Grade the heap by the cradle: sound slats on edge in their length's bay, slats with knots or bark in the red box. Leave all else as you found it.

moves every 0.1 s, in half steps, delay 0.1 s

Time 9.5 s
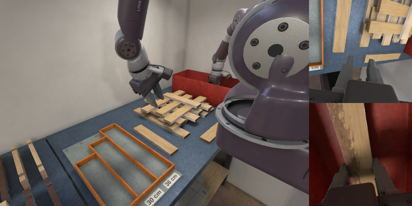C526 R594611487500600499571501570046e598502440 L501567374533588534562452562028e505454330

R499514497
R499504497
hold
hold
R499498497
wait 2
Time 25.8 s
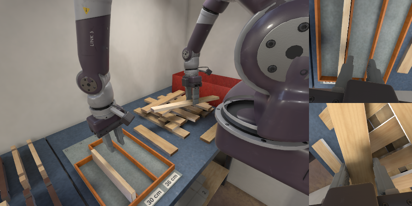C526 R544592419508597478468523592046e564475407 L469590345510599512570484570028e484467326

R484490418473550497500 L580462543524500478500e523482498
R482488421473550501500 L581460544524500478500e524482499
R482488421473550504500e504502498 L581462541524500475500e525490498
R481486423475550505500e509498489 L580460543524500475500e513498499
R481486420474550507500 L580460543525500476500
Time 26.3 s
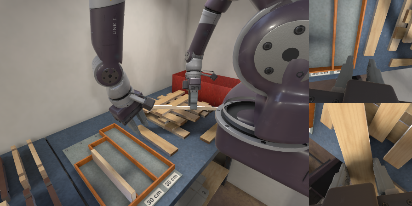C526 R539589399495590457510543589046e564475404 L489581356529591530564458564028e490462326

R479488422475550510500 L579460540524500478500
R478488424475550512500 L579462540523500477500
R479486429477548513500 L572470540520502480500
R479488434478546515500 L566484538518502483500
R484490444482538512500 L554504535512500489500
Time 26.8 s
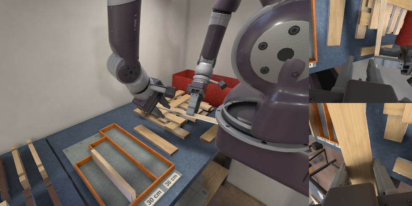C526 R534586380467578448542562566046e568475397 L508571367546576546554435554028e496460328

R489492462489528510500 L540522531
R495494478494516506500 L528526523502500497500
R498498492498506503500 L521522516
R499498497 L511512509
L506504502
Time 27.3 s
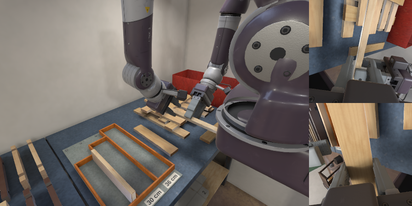C526 R531585371450571450550570550046e571476392 L517575374550571550550430550028e498466335

L503500499
hold
hold
L508506505
L514516512
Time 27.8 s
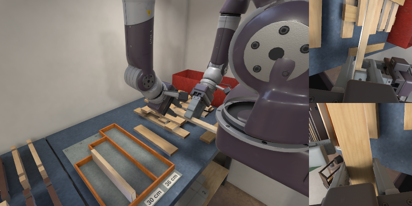C526 R531585371450571450550571550046e571476392 L518576374550571550550429550028e498467336

R503498499 L516520515
L517518514
L512510508
L506504502
hold
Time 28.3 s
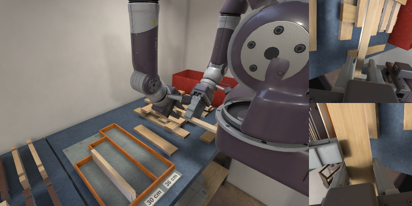C526 R531585371450571450550571550046e571476392 L521580378550571550550429550028e499471340

hold
L501498498500500500472
hold
hold
hold
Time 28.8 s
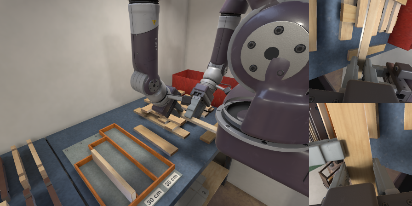C526 R531585371451571450550571550046e571476392 L521581378550571550550430550014e499471340

hold
hold
R501500498500500500517
hold
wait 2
R503494502
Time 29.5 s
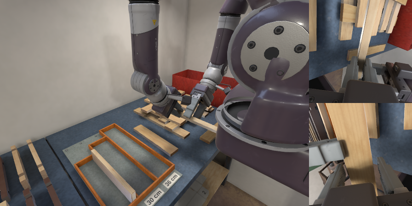C526 R531585371451571449550571550063e571476392 L521581378550571550550430550013e499471340

R510486507
R517476521503498499500 L499496497
R525470535504492498500 L494494494
R524476551506480494500 L478494493496500507500
R518490564512466489500 L455496492487500513500
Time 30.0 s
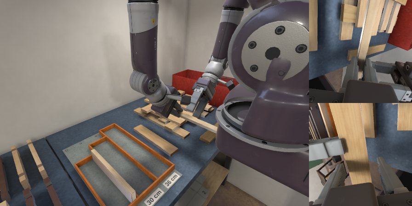C526 R534580376453572449548569554063e574472394 L520580377550571550550430551013e499471339

R509504573518458488500 L432502494476500522500
R505512580522452485500 L412512495468498531500
R505516584525448488500 L400518499463498538500
R503516586525448490500 L395520500462500540500
R503516586526448493500 L394520502462500540500
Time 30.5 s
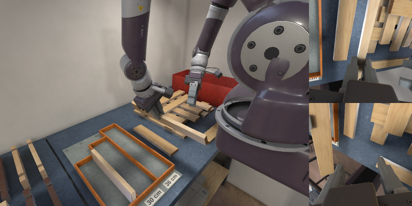C526 R536582397482584449527554579063e569471403 L500583376530591529564458565013e498465340

R501516587528448494500 L396520501464500541500
R500516588528448497500 L410524503469498537500
R500514588527448499500 L428530503476498530500
R498514587528448501500 L456530502483500518500
R497514589528448504500 L479526498492500509500
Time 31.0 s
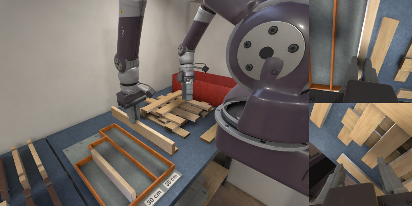C526 R536586419504594465488535593063e563476409 L477590377502600503570496571013e496469349

R495514588527448506500 L494516498
R494512589528448509500 L501506498501500503500
R493512587526448512500
R492514588525448514500
R493518579520454513500
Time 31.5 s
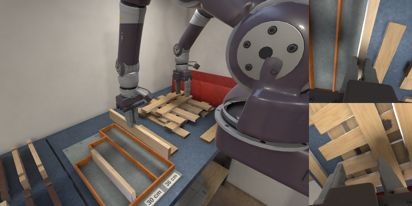C526 R535590442506599489445512582063e562480413 L475593377499600501570500571013e495473352

R492526564517462511500
R494530542512474508500
R498528521
R501518506503496502500
hold
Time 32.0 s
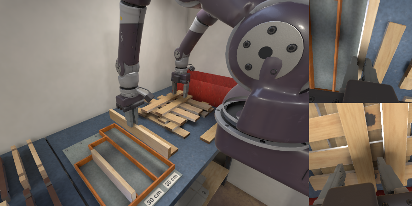C526 R533597454501600499426501567063e563487417 L475593377499600501570500571013e495473352

hold
hold
R498502499 L501500496
R498506499 L503502492499500497500
R498516499 L504510493
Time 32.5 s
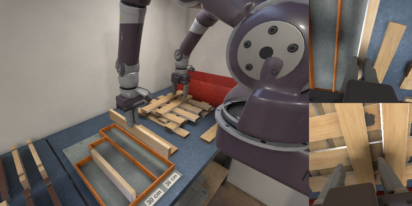C526 R533598455500600500426500567063e562488418 L475593377499600501570500571013e495473352

R499526497 L503518495
R499534497 L503532495
R500536500 L502544497
R501530498 L503546499
R501522498 L503538499
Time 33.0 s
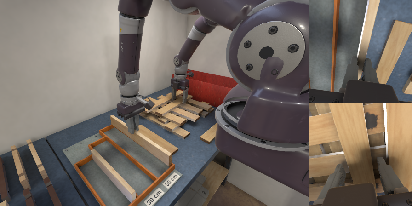C526 R533606455501600500426500567063e561494419 L476602376501600500570499571013e493479353

L501524498
L501512498
L501504498
R501498498
hold
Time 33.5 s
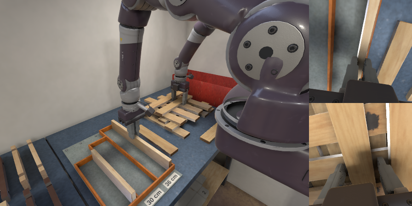C526 R533608454500600500426500567063e561497419 L476607376501600500570499571013e492484355

hold
R501498498500498500460 L501498498502500501515
R501498498500498500460
R501498498502500501460
R501498498502500501490
R501496498500500500490
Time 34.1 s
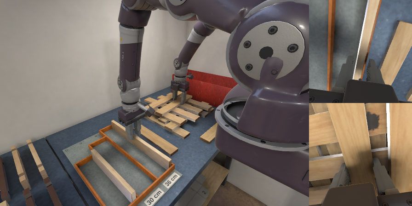C526 R533608455500600500426500567046e561497419 L476607376500600501570499571028e492484355

R501488498500500500490
R501474498 L501494498
R502452494500502500500 L501484498
R502436487497506498500 L501474498
R504438469493516496500 L501462496
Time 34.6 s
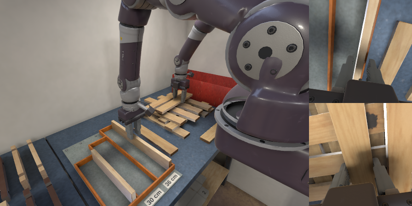C526 R533603454500600501426500567046e561492418 L476606376500600501570499571028e492483355

R505452448489526491500 L502454497501500498500
R505470427484538487500 L507452497503500495500
R505484412480546487500 L518454495507500493500
R503490404477550487500 L533456493513500487500
R503490404476550489500 L548456489518500480500
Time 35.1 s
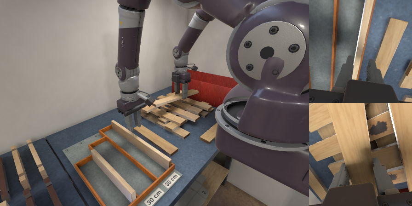C526 R534593441507599490446512583046e561483413 L478595376503600504570495571028e494474351

R503490401474550492500 L556456487524500475500
R501490403473550494500 L559458486526500474500
R500490405473550497500 L561458487526500474500
R500488405473552497500 L563458488528500473500
R499488406474552500500 L563456488528502473500
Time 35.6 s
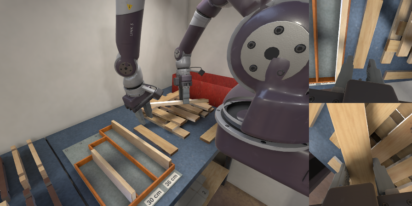C526 R534591416504594467488533594046e560479408 L491584373522595523567468568028e496464341

R498488405473550504500 L563456488528502473500
R495488406472550506500 L561456487528500473500
R494488407473550509500 L561458487526500474500
R495488409475552510500 L558468492523500477500
R496486411475550512500 L553482499518500480500
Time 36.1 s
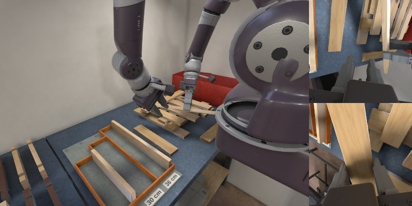C526 R532588393482585450527553580046e564475403 L507573370542580544556439556028e497460332

R494486417477548513500 L546504511510502488500
R494488425481544514500 L537522520506502494500
R497492443486534510500 L531532525
R500494464490522508500 L528532523501500498500
R500496481 L521528519
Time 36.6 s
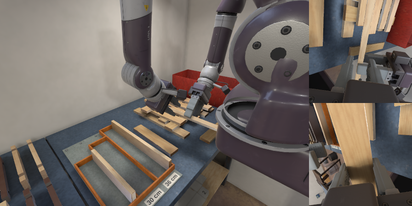C526 R531585373454573449549568554046e569476394 L517575374550571550550429550028e497466335

R502498494499504502500 L518524517
L514516512
L508508505
L503502502
R502498497 L503500499
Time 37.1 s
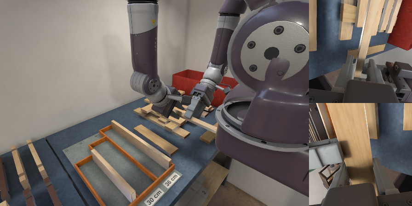C526 R531585371450571450550570550046e570476392 L521581378550571550550429550028e499471340

hold
hold
L501498498500500500472
hold
hold
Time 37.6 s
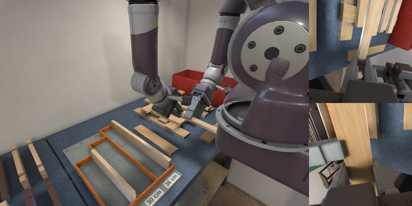C526 R531585371450571450550570550046e570476392 L521581378550571550550429550014e499471341

hold
hold
hold
R501498498500500500517
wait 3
R505494503
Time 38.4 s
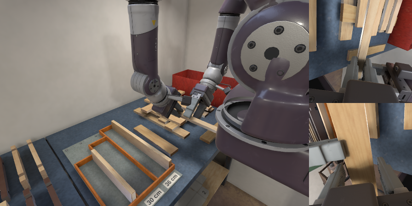C526 R531585371451571450550570550063e570476392 L521581378550571550550429550013e499471341

R512488508
R517478521502496501500 L499496497
R521470538504492498500 L494494494499500502500
R516476556507480493500 L477494485494500506500
R507490574512468489500 L450496474487500513500
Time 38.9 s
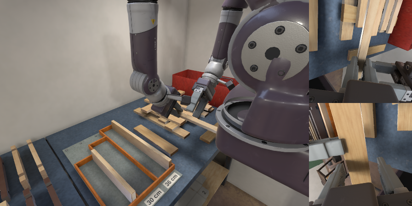C526 R534580377453572449549569553063e573472395 L520580377549571550550430551013e498471340

R497504589518458488500 L419502466477500523500
R490512596522452488500 L394512457469500532500
R489516598525450488500 L380520453463500538500
R487516599527448489500 L374522451460498539500
R486514598527450491500 L376520452460498539500
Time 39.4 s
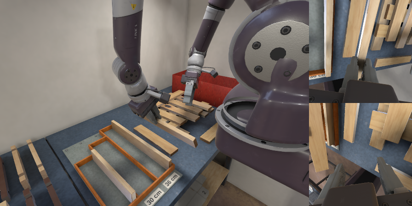C526 R533582400481584449528554579063e567472405 L496583367530591530564458564013e495465335

R485514596525452495500 L384520455463500538500
R485514596525452498500 L397522461467500536500
R485514600527450499500e468528527 L417528470474500528500e487510516
R482514603528450501500e470526528 L441530480483500522500
R481514605528448504500 L470528487490500512500
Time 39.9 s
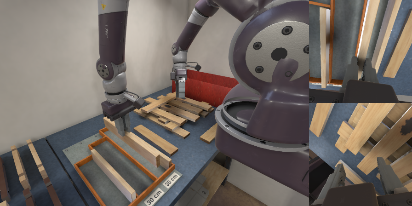C526 R528586426503594465491535593063e560479412 L470590358503600504571495571013e489466338

R480514607529448507500 L491520496
R480514604528448509500 L501510498
R478512603526448512500
R475512603525448514500
R477516597522454514500
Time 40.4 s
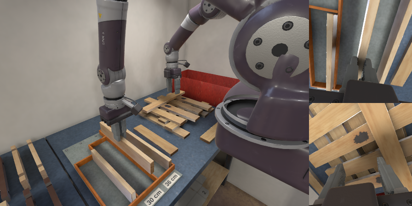C526 R523590452507599488447514584063e556488418 L467593357499600501571500571013e486470340

R482524579518462512500
R488530554513472509500
R493528529508484505500
R495520511
hold
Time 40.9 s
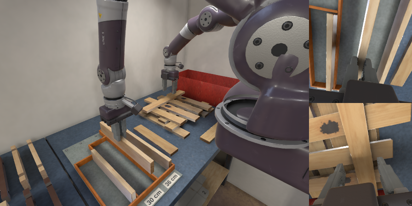C526 R519596468501600500427501569063e556499423 L467593357499600500571500571013e486470340

hold
R501498498
hold
L501500498
R501502498 L504508498
R501508498 L505520496501498498500
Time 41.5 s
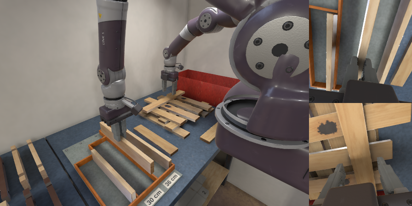C526 R519597468500600500427500569063e556501423 L467594357499600501571500571013e486470340

R502518501500498500500 L504536498
R502530501 L503548499
R501538498 L503548499502500501500
R501538498 L503538499
R501528498 L501522498
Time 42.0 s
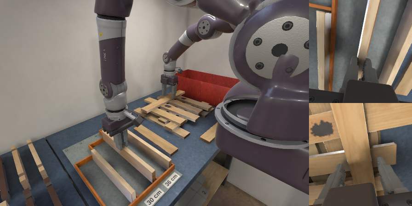C526 R519605468501600500427500568063e556506424 L468604357500600501570499571013e483479343

R502516497 L501512498
R502506497
hold
hold
hold
R503498499500500500460 L501498498500500500515
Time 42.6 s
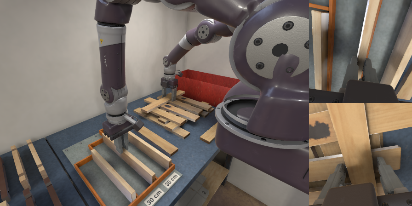C526 R519608468500600500427500568063e555510424 L468607357500600501570499571013e482482344

R503498499500500500460
R501498498502500501490
R501498498502500501490
R502494497500500500490
R502484497 L503496499
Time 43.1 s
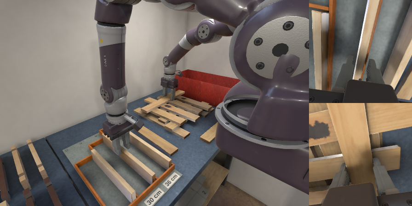C526 R519608468500600501427499568046e555510424 L468607357500600501570499571028e482482344

R502466497 L503488499
R503446495500502500500 L501476498
R508434484497508498500 L502464497
R516440465492520495500 L504452498
R523456443488530490500 L512448503504500498500
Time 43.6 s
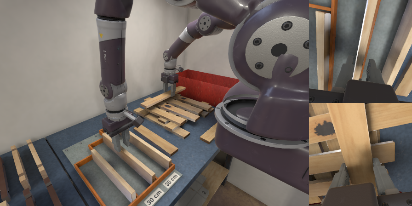C526 R519599467501600500428500569046e556501423 L468603357500600501570499571028e483478343

R530476424483540486500 L527450513507500493500
R536486412480546487500 L549456520513500487500
R537490407476550489500 L568460531519502482500
R535488406475550491500 L582462535521502478500
R535488406474550492500 L589462539523500477500
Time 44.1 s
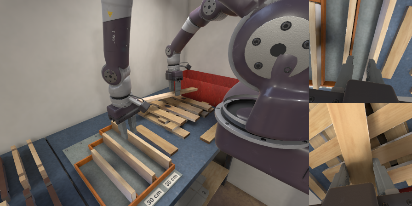C526 R527593448507599484458517589046e557489419 L477591361508599510570488571028e490468340

R533490407474550495500 L589462539524500475500
R531490408473550497500 L589462539525500476500
R530488407472550499500 L589462539525502476500
R530488407473550501500 L589462539524502475500
R529488409473550501500 L589460539524500475500
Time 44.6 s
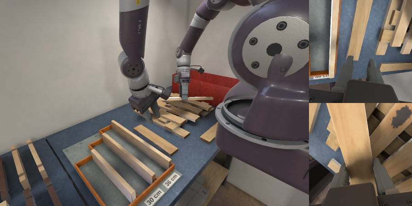C526 R535590425499592462500538592046e562480416 L499581371527592529565460565028e499463337

R528488410473550504500 L589460539524500475500
R527488412476550508500 L587462538525500476500
R527488412476550511500 L582468535523502477500
R527486415475548512500 L575478535519502482500
R525488418477546513500 L564500534513500487500
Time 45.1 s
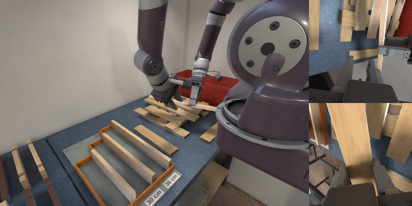C526 R541587402474582448536558573046e570475413 L521572381544577546554436555028e508461337

R522490430482540512500 L550520533508500491500
R516492451489530510500 L538532530
R508494469494518506500 L530534527
R503496485496508502500 L525532521
L519526515
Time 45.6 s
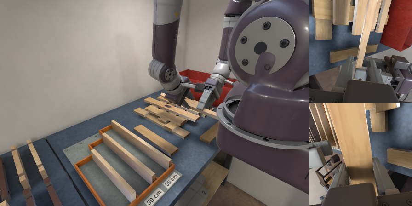C526 R546585387451571450550570551046e579475409 L534577390550571550550430550028e513469345

R501498498 L513518509
L508510505
hold
hold
hold
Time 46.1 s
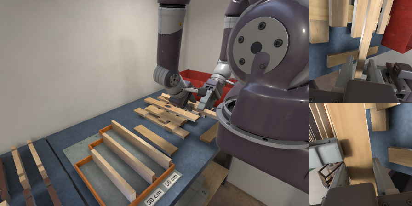C526 R546585386450571450550571550046e579475409 L536581393550571550550429550028e514473348

hold
L501498498500500500472
hold
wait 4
R499498497500500500517
hold
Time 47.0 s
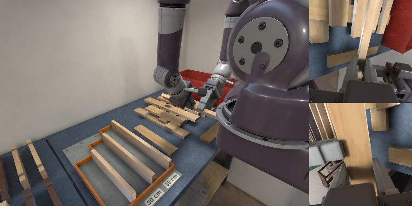C526 R546585386450571450550571550046e579475409 L536581393550571550550429550013e514473348

hold
hold
R504496501
R510488507
R516478513 L496496495
